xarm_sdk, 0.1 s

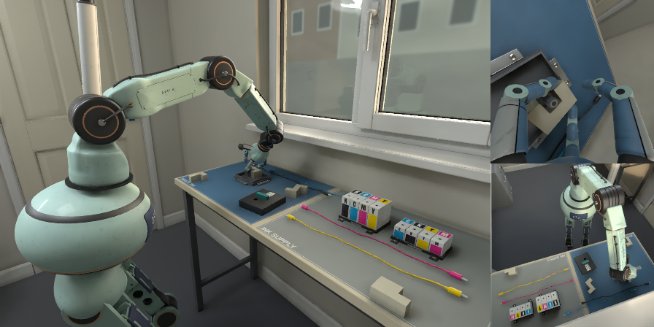R 498 379 46, -25 63 -73, 66 67 35, 48, tips 0 -35 147, 22 13 145, -30 18 147. Base. Camera 154 -797 458, 25 92 -31, 96 -28 -3
arm.set_servo_cartesian([497.8, 378.7, 46.2, 154.6, -35.6, 151.1])
arm.set_gripper_position(286)
arm.move_thumb(0.0, -34.6, 146.9)
arm.move_index(22.3, 13.0, 144.7)
arm.move_middle(-30.3, 18.0, 146.5)
base.move(0.0, 0.0, 0.0)

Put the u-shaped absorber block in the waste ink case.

arm.set_servo_cartesian([497.8, 378.7, 48.2, 154.6, -35.6, 151.1])
arm.set_gripper_position(369)
arm.move_thumb(0.0, -41.6, 146.9)
arm.move_index(32.3, 19.0, 145.7)
arm.move_middle(-37.3, 22.0, 146.5)
base.move(-0.1, -0.2, 0.0)
